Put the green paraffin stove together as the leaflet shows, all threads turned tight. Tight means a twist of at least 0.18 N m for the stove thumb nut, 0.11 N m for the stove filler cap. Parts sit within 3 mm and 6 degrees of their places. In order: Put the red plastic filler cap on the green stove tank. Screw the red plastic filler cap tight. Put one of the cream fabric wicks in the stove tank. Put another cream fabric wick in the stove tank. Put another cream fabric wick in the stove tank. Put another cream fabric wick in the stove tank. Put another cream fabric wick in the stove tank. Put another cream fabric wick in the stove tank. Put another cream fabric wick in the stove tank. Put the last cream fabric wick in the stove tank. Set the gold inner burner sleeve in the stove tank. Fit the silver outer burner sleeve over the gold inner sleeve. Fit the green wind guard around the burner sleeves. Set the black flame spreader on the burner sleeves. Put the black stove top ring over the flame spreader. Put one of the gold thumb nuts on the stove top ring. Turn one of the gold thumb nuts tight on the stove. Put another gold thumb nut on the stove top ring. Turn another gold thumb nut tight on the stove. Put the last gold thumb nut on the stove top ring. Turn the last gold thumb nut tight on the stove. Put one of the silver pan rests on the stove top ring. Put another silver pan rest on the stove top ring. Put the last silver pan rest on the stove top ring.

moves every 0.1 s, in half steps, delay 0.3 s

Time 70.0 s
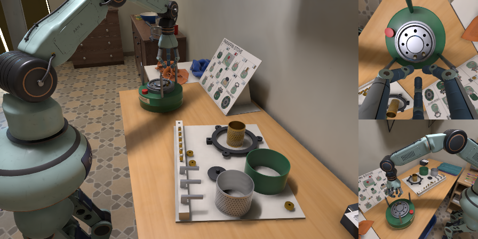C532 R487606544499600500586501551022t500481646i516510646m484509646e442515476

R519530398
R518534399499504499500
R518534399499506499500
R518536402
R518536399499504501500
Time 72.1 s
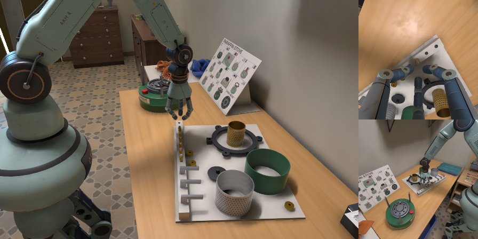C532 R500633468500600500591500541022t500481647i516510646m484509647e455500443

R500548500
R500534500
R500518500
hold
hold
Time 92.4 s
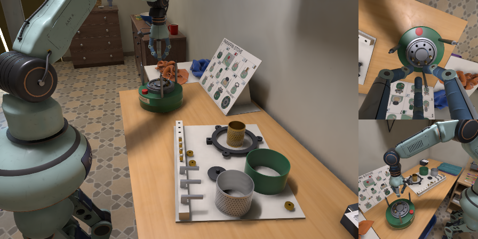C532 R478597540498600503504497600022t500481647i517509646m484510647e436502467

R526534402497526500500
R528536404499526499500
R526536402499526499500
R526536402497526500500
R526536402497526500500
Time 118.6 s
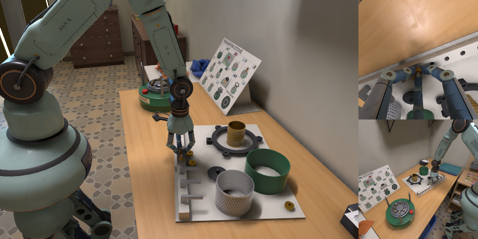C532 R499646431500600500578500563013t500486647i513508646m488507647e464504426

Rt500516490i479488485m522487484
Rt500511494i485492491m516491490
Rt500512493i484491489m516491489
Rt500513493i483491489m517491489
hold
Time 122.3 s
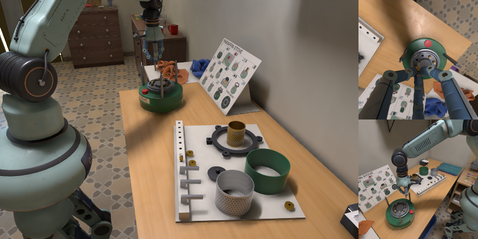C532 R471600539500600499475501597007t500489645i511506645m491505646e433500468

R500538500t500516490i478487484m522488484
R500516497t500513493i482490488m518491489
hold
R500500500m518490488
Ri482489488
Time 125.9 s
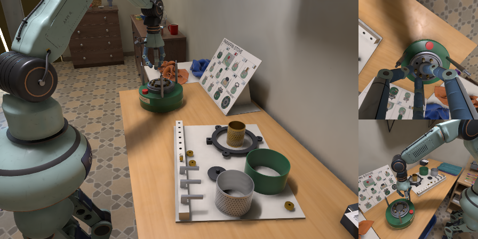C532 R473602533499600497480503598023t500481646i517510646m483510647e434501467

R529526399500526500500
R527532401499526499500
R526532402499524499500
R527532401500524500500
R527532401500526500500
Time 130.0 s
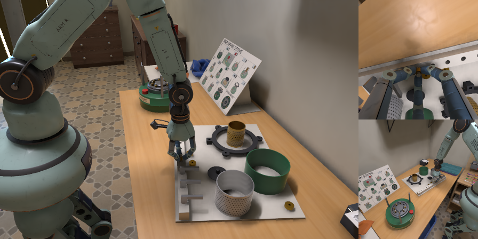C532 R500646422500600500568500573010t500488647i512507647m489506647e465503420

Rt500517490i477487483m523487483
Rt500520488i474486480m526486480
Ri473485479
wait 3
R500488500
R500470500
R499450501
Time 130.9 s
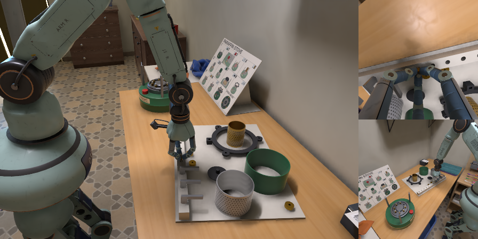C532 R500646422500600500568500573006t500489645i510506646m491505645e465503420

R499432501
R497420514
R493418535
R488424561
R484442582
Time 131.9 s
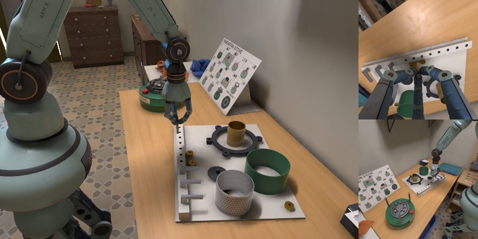C532 R496617443500600499568500573006t500489645i510506646m491505645e442486428

R481460596
R480460598
R481462596
R481462596
R481460596
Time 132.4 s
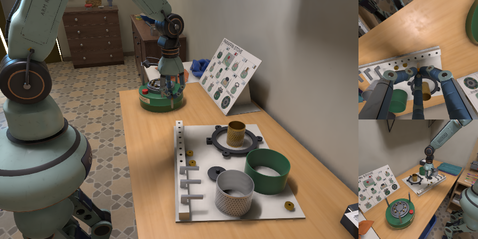C532 R491606469500600499568500573006t500489645i510506646m491505645e436485436

R482462595
R481462596
R480462598
R480464595
R481468599
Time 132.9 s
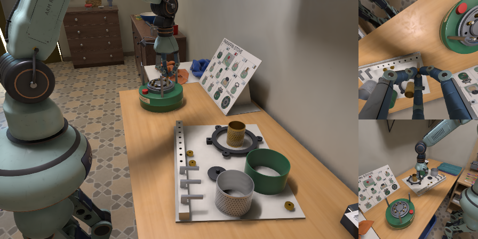C532 R486595496500600499568500573006t500489645i510506646m491505645e433487445

R481480599
R481500599
R481526593
R484554579
R489578559
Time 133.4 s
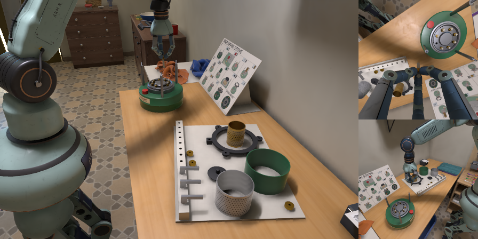C532 R481587523500600499568501573006t500489645i510506646m491505645e434495459

R495590537
R496592518
R499580507
R500560503
R500536500
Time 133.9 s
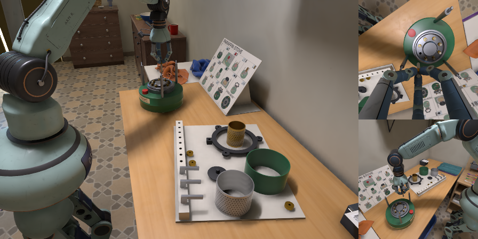C532 R478606540500600499568501573006t500489645i510506646m491505645e438509473

R501514499
R501502499
hold
hold
R500518500501500501500
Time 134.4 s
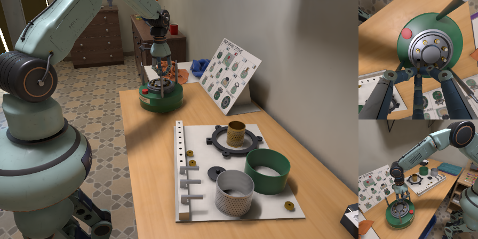C532 R478617541500600500568500573006t500489645i510506646m491505645e439512475

R500538500503500503500
R501546501
R501544501
R500542500
R500536497
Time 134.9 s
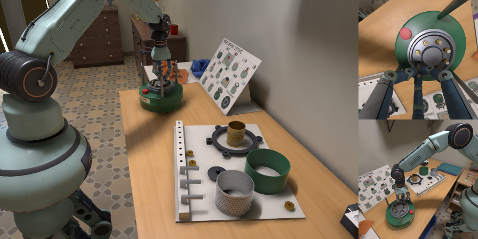C532 R478624541499600501568500573006t500489645i510506646m491505645e441515477

R501520499
hold
hold
hold
Rt500510495i485492491m514492492
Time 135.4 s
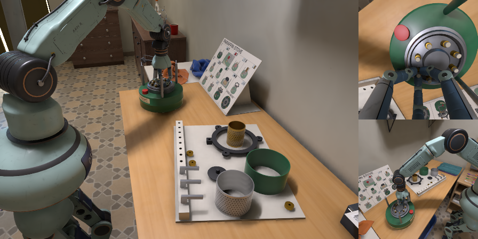C532 R479631541499600501568500573006t500489645i510506646m491505645e442519479

Rt500501500i499500500m501500500
Rt500498500i502501500m498501500
Rt500496500i503502500m497502500
Rt500496499i503502499m497502499
hold
Ri502501500
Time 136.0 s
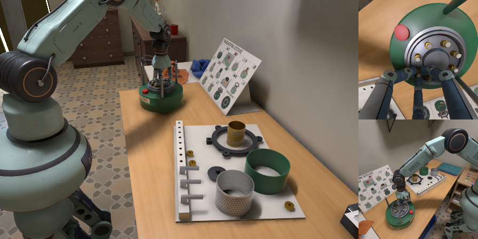C532 R479631541499600501568500573012t500487646i513507646m488507646e442519479

Rt500498501i502501501m497501501
Rm498501501
hold
R499494501i502501501
R499484501
R500482500t500499500m499501500
R500490500
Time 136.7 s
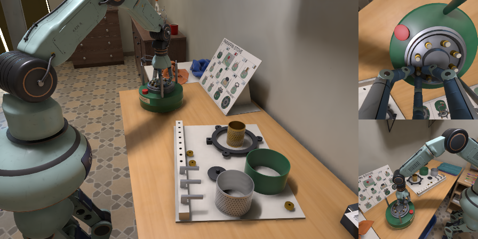C532 R479631541499600501568500573019t500482646i515508646m485509646e442519479

hold
R500500500t500499500
hold
R500488500t500487500i511506500m489506500
R500466500t500476500i521512500m479512500
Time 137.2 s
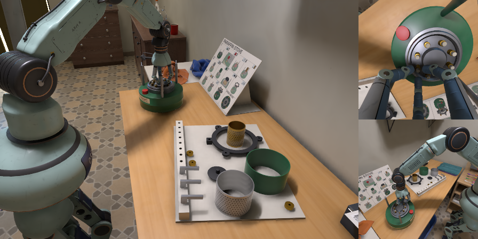C532 R478628541499600501568500573022t500481646i516509647m484509646e441517478

R503440497t500472500i525515500m475515500
R506416494500502500500
R515406484500504500500
R528406471499506501500
R543418456499510501500
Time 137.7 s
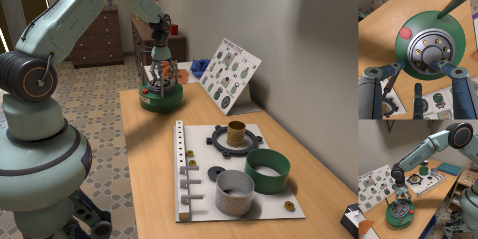C532 R479616540499600501569500573075t500453646i539523647m461523647e439511474

R559444440499514499500m499500500
R570474429499516499500
R576500423499518501500
R574518427499518501500
R574530427499518499500
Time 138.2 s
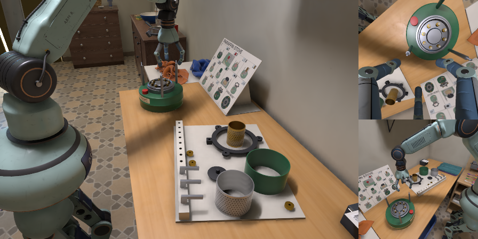C532 R492598527499600501576500565083t500451646i543525647m457525646e442502463

R574536427499518499500
R572536427499518499500
R574536427499518499500
R572536427500516500500
R573538426500516500500
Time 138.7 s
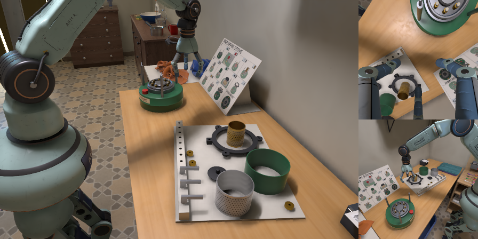C532 R512605506499600501586500551083t500451646i543525647m457525646e452505455

R574538427499518499500
R573536429499518499500
R572536427500516497500
R572538427500516497500
R572538427499518499500
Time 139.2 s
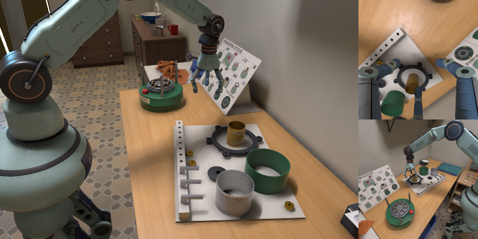C532 R530614488499600500593501537083t500451646i543525647m457525646e462511450

R572536430499518499500
R567532434499516499500
R556528443499512499500
R541522459501510499500
R524512476
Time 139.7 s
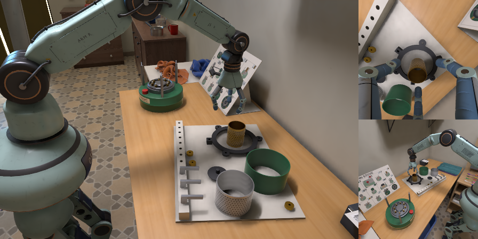C532 R551625466499600500598501521083t500451646i543525647m457525646e476526440

R510506490499502499500
hold
hold
hold
R497514500
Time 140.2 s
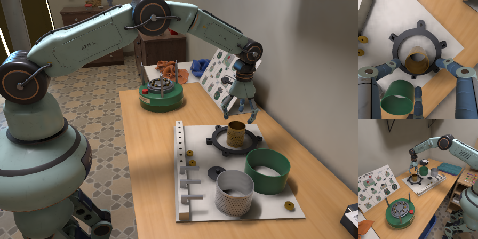C532 R557628460500600500599500516083t500451646i543525647m457525646e479532437

R493530499
R496542499
R499546499
R499544499
R500530500
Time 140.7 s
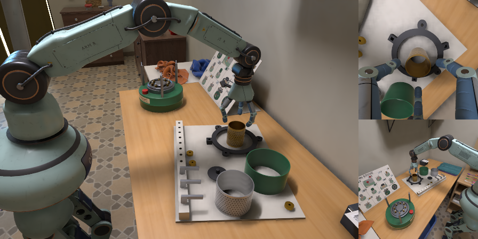C532 R556634459500600500599500516083t500451646i543525647m457525646e480534438

R500516500
hold
hold
Rt500506500i495497500m505497500
Rt500503500i496498500m504498500
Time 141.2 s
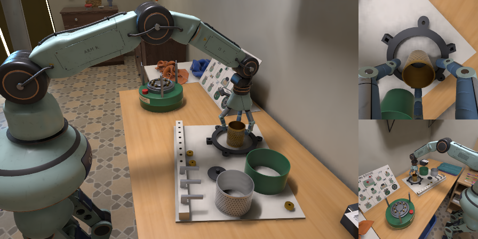C532 R556641459500600500599500516083t500451646i543525647m457525646e481538438

Rt500514498i483490497m518490497
Rt500505500i496497500m504497500
Rt500504501i496498501m504498501
Rt500507499i489494498m510494498
Rt500520494i473485489m527485490
Rt500531488i462478479m538478480
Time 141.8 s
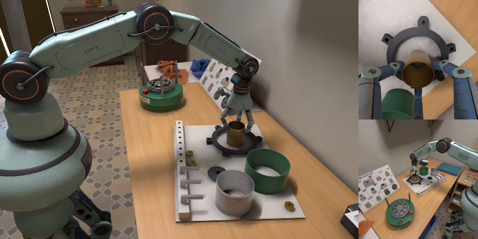C532 R556641459500600500599500516065t500459647i535520647m465520647e481538438

Rt500527491i466481484m534481484
Rt500523493i471483487m530484487
Rt500520494i474485489m527485489
Rt500518495i476486491m524487491
Rt500517496i478487492m523488492
Rt500516496i479488493m522488493
Rm521489493
Rt500516496i479489493
R500496500t500515496
R499478501i480489493
R496456504
R485438519500496500500
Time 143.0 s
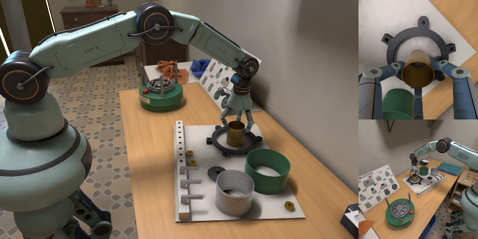C532 R556641459500600500599500516061t500461646i533519646m467519646e481538438

R468432536500490500500
R448442556500486500500
R436462571499482501500
R428472578500480503500
R428476578501480501500
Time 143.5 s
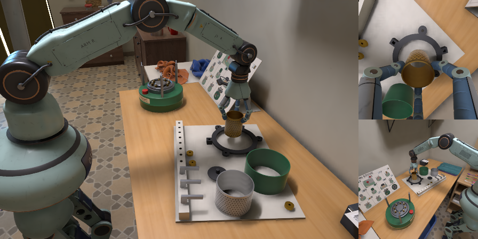C532 R551627465501600500598499521062t500460646i533519646m467519646e475525441

R428476578500480500500
R430476577500482500500
R431476578501482501500
R430476580501480501500
R428474578499480501500
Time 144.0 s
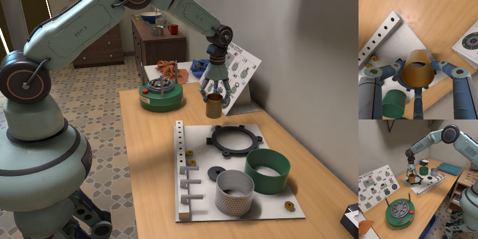C532 R534620484501600500593500537062t500460646i533519646m467519646e466516448

R430476577499480501500
R430476577501480501500
R430476577501482501500
R428474578500482500500
R431476578500480500500
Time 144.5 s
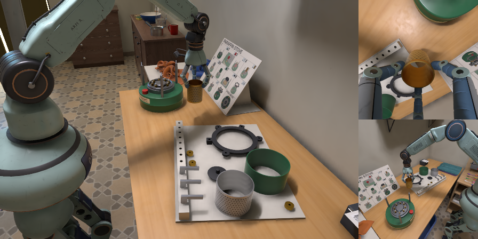C532 R513613508500600499584500555062t500460646i533519646m467519646e453509459

R430476580501480501500
R428476578501480501500
R430476577501480501500
R430476577500482500500
R434478573500482500500
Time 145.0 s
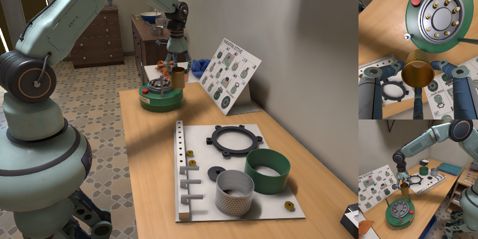C532 R494606530500600500572500569062t500460646i533519646m467519646e443509469

R441486566501484501500
R459506544501488501500
R482524521
R496520507
hold
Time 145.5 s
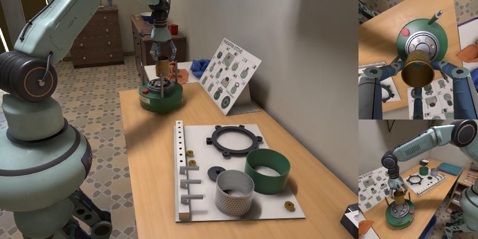C532 R477601550500600500560500580062t500460646i533519646m467519646e436513478

hold
Ri479490494m521490493
R500502500
R501516501
R501530501499500501500
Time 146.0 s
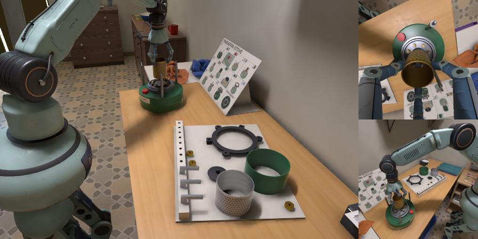C532 R476605551500600500559500581062t500460646i533519646m467519646e436514479

R501534501
R501530501
R500528500
R500526500
R500526500
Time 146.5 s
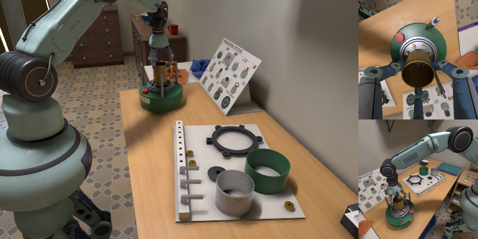C532 R476611552499600499559501581062t500461646i534520646m467520646e437517480

R500522500
R500512500
hold
hold
Rt500507499i489495498m510495498
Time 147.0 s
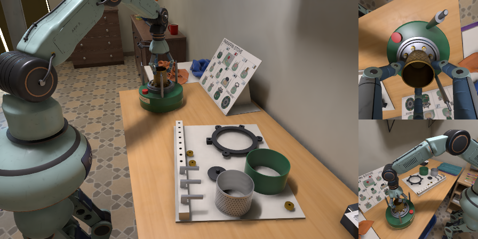C532 R476617552499600500559500581062t500461646i534519646m467520646e438520482

Rt500499500i499500500m501500500
Rt500498500i502501500m498501500
Rt500496500i503502500m497502500
Rt500490500i509505500m491505500
Rt500477500i520511500m480511500
Rt500474500i524514500m476514500
Rm482510500
Ri509505499
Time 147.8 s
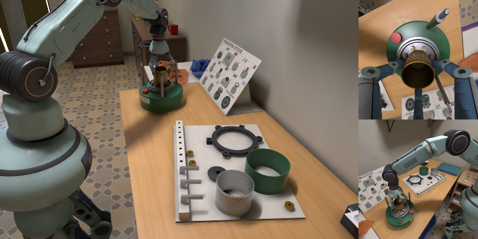C532 R476617552499600500559501581085t500448646i543525647m457525647e438520482

hold
hold
hold
hold
hold
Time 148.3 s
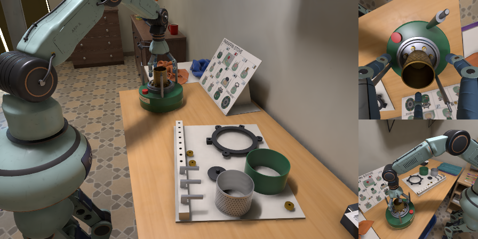C532 R476617552499600500559501581124t500430646i561535646m440535647e438520482

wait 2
R500490500
R500468500
R504446490500502500500
R510432476500504500500
R519442452500508500500
R531474423500514500500
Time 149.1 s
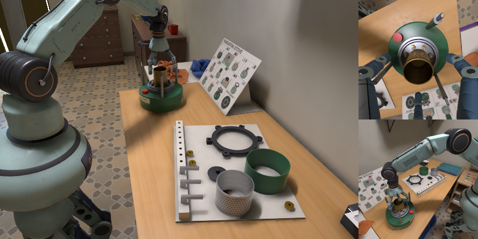C532 R476611551499600500559501581124t500430646i561535646m440535647e437517480

R537502408499516501500
R539512404499518501500
R539516404500518500500
R539516404499516499500
R540516402499518499500
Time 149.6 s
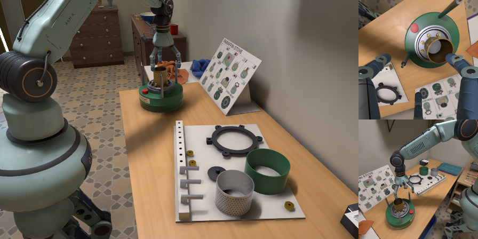C532 R484605530499600500569501572124t500430646i561535646m440535647e440504466

R539514406500518500500
R539514404499518501500
R539516404497516500500
R540516402499516499500
R539516404500518500500
